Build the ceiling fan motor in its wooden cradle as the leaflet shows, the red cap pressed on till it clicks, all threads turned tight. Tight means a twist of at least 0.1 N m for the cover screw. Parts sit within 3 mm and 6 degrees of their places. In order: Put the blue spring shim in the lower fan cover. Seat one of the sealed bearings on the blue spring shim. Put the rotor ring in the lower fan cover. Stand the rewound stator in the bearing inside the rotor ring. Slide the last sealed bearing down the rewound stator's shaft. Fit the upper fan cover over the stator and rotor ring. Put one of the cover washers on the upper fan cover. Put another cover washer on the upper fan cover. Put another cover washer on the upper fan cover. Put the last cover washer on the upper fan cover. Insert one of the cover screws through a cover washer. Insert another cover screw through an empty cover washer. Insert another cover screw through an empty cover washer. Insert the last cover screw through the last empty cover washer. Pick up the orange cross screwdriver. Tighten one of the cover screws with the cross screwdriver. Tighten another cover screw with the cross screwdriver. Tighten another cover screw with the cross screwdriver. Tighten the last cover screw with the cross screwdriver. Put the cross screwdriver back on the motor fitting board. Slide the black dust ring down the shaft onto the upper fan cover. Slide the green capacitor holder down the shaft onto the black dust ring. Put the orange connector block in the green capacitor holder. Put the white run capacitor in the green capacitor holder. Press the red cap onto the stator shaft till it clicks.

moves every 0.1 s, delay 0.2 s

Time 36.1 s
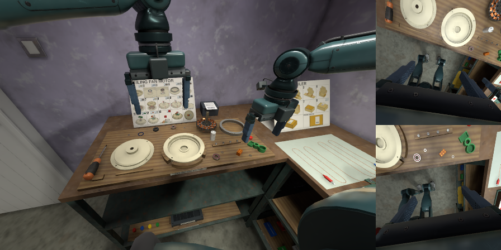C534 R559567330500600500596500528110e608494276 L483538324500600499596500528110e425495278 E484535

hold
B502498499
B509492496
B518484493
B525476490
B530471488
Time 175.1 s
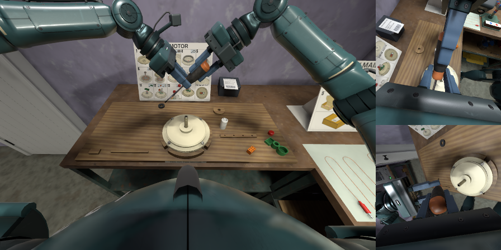C548 R504547346430571500571570500029e596542304 L501554346567575500499500400026e404511300 E500548

R500500500
hold
hold
L499499500500500499520
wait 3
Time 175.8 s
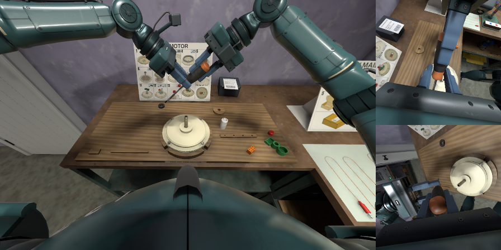C548 R504548346430571500571570500029e595542304 L501554346567574500500500400033e404512300 E500548

hold
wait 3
L496495500
L487486500e493492492
L475482497500499502500
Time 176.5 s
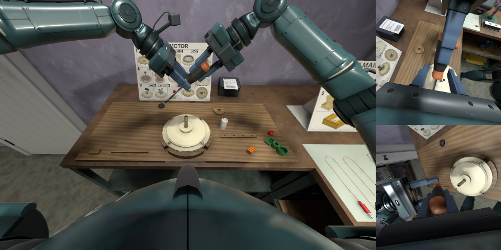C548 R504548346430571500571570500029e596542304 L501554346567574500499500400046e404512300 E500548

L464487492500499506500
L457499487500500510500
L453512483500501513500e477496478
R500493500500498499500 L453520480500500514500e478497477
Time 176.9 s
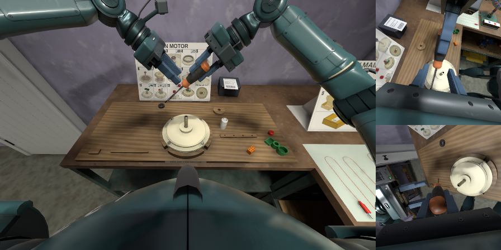C548 R504547346430571500571570500029e596542304 L491548344564577500500500400046e398509295 E500548

R501481499501494498500 L453522479499500515500e479498477
R502478499501487495500 L452522479499500515500e480501478
R503487499502478491500 L452522480500500515500e481503478
R504495499503472489500 L452522480500500515500e482504478
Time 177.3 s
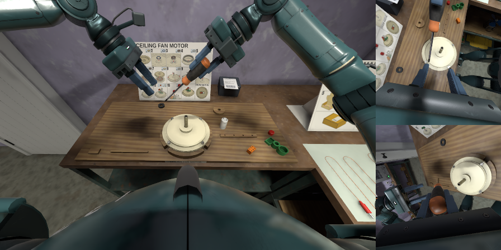C548 R504544346431572498572569503029e594540305 L470555336548588500500500400046e388507285 E500548

R505497499504470489500 L452522480499500515500e483506479
R506497500505471489500 L453521480499500515500e483508479
R506498501507471489500e472471504 L453521480500500515500e484510478
R505497501508470490500e476465499 L456519481500500514500
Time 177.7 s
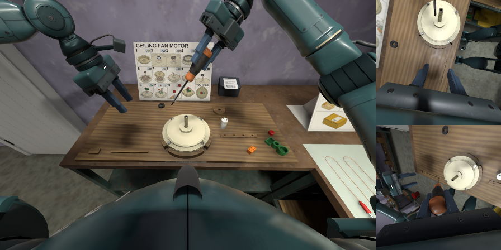C548 R506540345447582477575557534029e581531310 L449564328528596500500500400046e380509275 E500548

R505496502509470491500e477464497 L462516483500500512500e488516483
R506497503510471492500e480468495 L470512487500500510500e489517488
R506499504511471494500e485472494 L478509491499500507500
R505501505511470495500e488474492 L488505495499500504500
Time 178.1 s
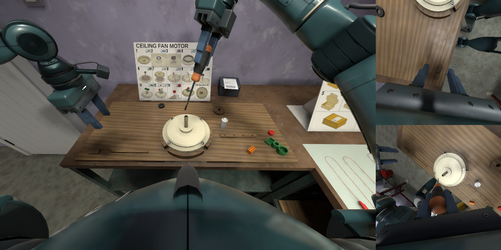C548 R509539346473591469559541569029e569517311 L431572320508600501500501400046e373515266 E500548

R504503506512470496500e493478491 L496502498500500502500
R504504506512470498500e499486494
R504505506513471499500e507494496 L500500500
R503506507513471500500e510498498
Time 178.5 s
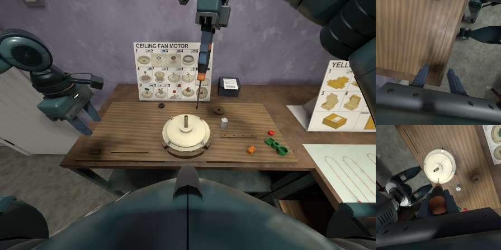C548 R511539348494597477525524594029e564506308 L424575317501600500500500400046e371519263 E500548

R502507506512470501500e513500498
R502515505510476501500
R501528503506486501500
R500532502502495501500
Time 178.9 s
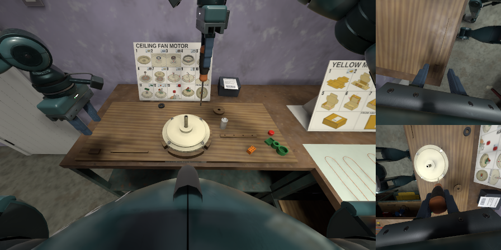C548 R512542351501600494482506598029e568505307 L424575317501600500500500400046e371519263 E500548

R500526501
R500514500500500500500
R500505499
hold
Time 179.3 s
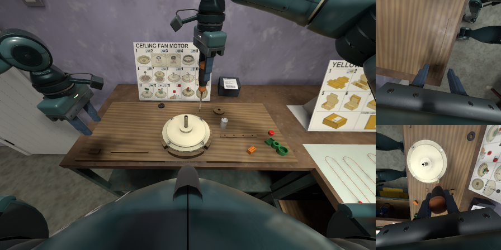C548 R513553352500600500469500595029e573510308 L424575317501600500500500400046e371519263 E500548

hold
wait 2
R501502501500478500500e500501500
R501503501501456500500
R501504501501449500500
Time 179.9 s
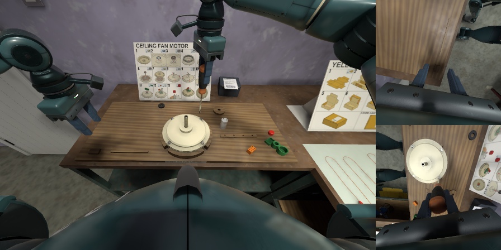C548 R513555352500600500469500595029e573511308 L424575317501600500500500400046e371519263 E500548

R501504501500448500500e502507502
R502504501500447500500e501505502
R502504501500448500500e502506501
R502505501501448500500e503507501
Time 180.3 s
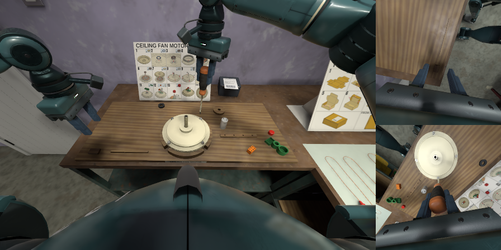C548 R513556352500600500415500552029e574514309 L424575317501600500500500400046e371518263 E500548

R501504501501447500500e501507502
R501504501500448500500e500507502
R501504501500451500500e501506501
R500502500500469501500
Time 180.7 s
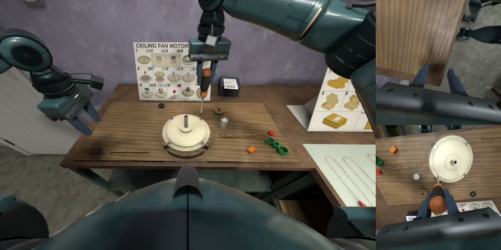C548 R514558352500600500403500477029e574516310 L424575317501600500500500400046e371518263 E500548

hold
hold
hold
R501500500500500499500
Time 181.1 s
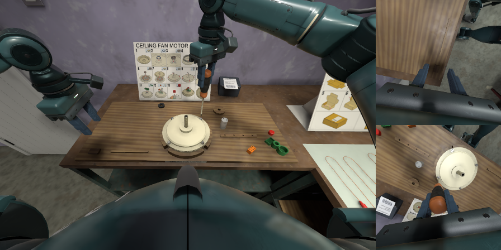C548 R514559353500600500423500436029e575518310 L424575317501600500500500400046e371518263 E500548

hold
hold
hold
R500501500501500501500
R500504500
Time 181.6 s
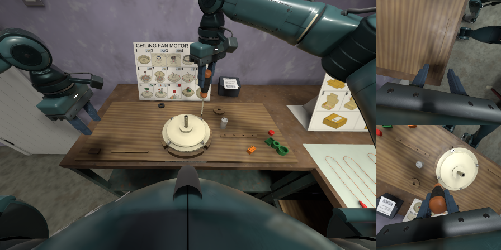C548 R514559353501600500423500436029e575518310 L424575317501600500500500400046e371518263 E500548

R500505500
R500505500
R500505500
R500505500
